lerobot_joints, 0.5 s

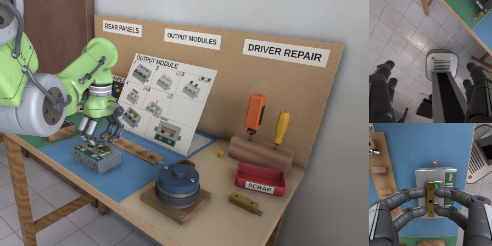R joints 6 -28 48 82 134 128 -13, 399 -231 863, 0 0 -100, -78 62 0, 15, tips 18 -16 130, 18 15 130, -18 16 130, -18 -16 130. L joints -6 -56 91 83 107 162 -156, 351 167 1024, 0 0 -100, 0 -100 0, 126, tips 18 74 147, 18 -74 147, -18 -74 147, -18 74 147. Torso joints 793. Base. Camera -291 -418 1227, 92 -7 -38, -4 -100 9
{"right_j1.pos": 6.1, "right_j2.pos": -27.8, "right_j3.pos": 47.9, "right_j4.pos": 82.3, "right_j5.pos": 134.3, "right_j6.pos": 128.1, "right_j7.pos": -13.4, "right_grip.pos": 12, "right_thumb_x.pos": 18.4, "right_thumb_y.pos": -16.1, "right_thumb_z.pos": 130.1, "right_index_x.pos": 18.4, "right_index_y.pos": 15.3, "right_index_z.pos": 130.1, "right_middle_x.pos": -18.4, "right_middle_y.pos": 15.7, "right_middle_z.pos": 130.4, "right_ring_x.pos": -18.4, "right_ring_y.pos": -15.6, "right_ring_z.pos": 130.4, "left_j1.pos": -6.5, "left_j2.pos": -56.3, "left_j3.pos": 90.6, "left_j4.pos": 83.3, "left_j5.pos": 107.5, "left_j6.pos": 162.1, "left_j7.pos": -156.1, "left_grip.pos": 100, "left_thumb_x.pos": 18.4, "left_thumb_y.pos": 74.0, "left_thumb_z.pos": 146.6, "left_index_x.pos": 18.4, "left_index_y.pos": -74.1, "left_index_z.pos": 146.5, "left_middle_x.pos": -18.4, "left_middle_y.pos": -74.1, "left_middle_z.pos": 146.5, "left_ring_x.pos": -18.4, "left_ring_y.pos": 74.1, "left_ring_z.pos": 146.5, "t1.pos": 792.5, "forward.pos": 0.0, "left.pos": 0.0, "turn_left.pos": 0.0}

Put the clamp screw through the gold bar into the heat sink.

{"right_j1.pos": 13.2, "right_j2.pos": -21.9, "right_j3.pos": 45.7, "right_j4.pos": 81.0, "right_j5.pos": 131.8, "right_j6.pos": 131.9, "right_j7.pos": 5.1, "right_grip.pos": 12, "right_thumb_x.pos": 18.4, "right_thumb_y.pos": -16.0, "right_thumb_z.pos": 130.2, "right_index_x.pos": 18.4, "right_index_y.pos": 15.3, "right_index_z.pos": 130.1, "right_middle_x.pos": -18.4, "right_middle_y.pos": 15.3, "right_middle_z.pos": 130.3, "right_ring_x.pos": -18.4, "right_ring_y.pos": -15.6, "right_ring_z.pos": 130.4, "left_j1.pos": -6.5, "left_j2.pos": -56.3, "left_j3.pos": 90.6, "left_j4.pos": 83.3, "left_j5.pos": 107.5, "left_j6.pos": 162.1, "left_j7.pos": -156.1, "left_grip.pos": 100, "left_thumb_x.pos": 18.4, "left_thumb_y.pos": 74.0, "left_thumb_z.pos": 146.6, "left_index_x.pos": 18.4, "left_index_y.pos": -74.1, "left_index_z.pos": 146.5, "left_middle_x.pos": -18.4, "left_middle_y.pos": -74.1, "left_middle_z.pos": 146.5, "left_ring_x.pos": -18.4, "left_ring_y.pos": 74.1, "left_ring_z.pos": 146.5, "t1.pos": 792.5, "forward.pos": -0.2, "left.pos": 0.0, "turn_left.pos": 0.0}
